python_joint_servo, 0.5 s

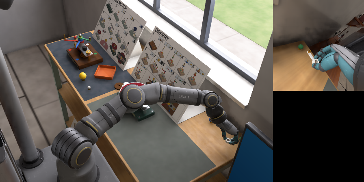R joints 160 -77 123 52 24 49 68, 666 -126 56, 10 1 -100, 30 -95 2, 13, tips 12 27 104, 21 52 105, 6 54 105. Torso joints 523. Base. Camera -76 -624 1043, 39 64 -66, 86 -52 0
arm.servo_j([2.795, -1.337, 2.152, 0.899, 0.420, 0.853, 1.187])
arm.gripper.move(0.013)
arm.move_thumb(0.012, 0.027, 0.104)
arm.move_index(0.021, 0.052, 0.105)
arm.move_middle(0.006, 0.054, 0.105)
torso.move(0.523)
base.move(0.000, 0.000, 0.000)

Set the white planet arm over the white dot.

arm.servo_j([2.639, -1.111, 2.187, 1.275, 0.411, 0.639, 0.944])
arm.gripper.move(0.001)
arm.move_thumb(0.015, 0.041, 0.100)
arm.move_index(0.019, 0.045, 0.103)
arm.move_middle(0.005, 0.048, 0.102)
